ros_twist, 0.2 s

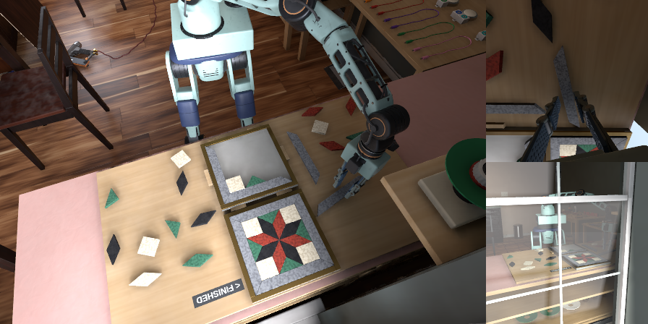R 620 346 59, 7 -12 -99, 88 48 0, 34. Base. Camera 960 16 870, -51 5 -86, 16 99 -4

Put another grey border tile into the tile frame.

twist: {linear: {x: 0.000, y: 0.000, z: 0.000}, angular: {x: 0.00, y: 0.00, z: 0.00}}
gripper: {position: 0.039}
cmd_vel: {linear: {x: 0.000, y: 0.000}, angular: {z: 0.00}}
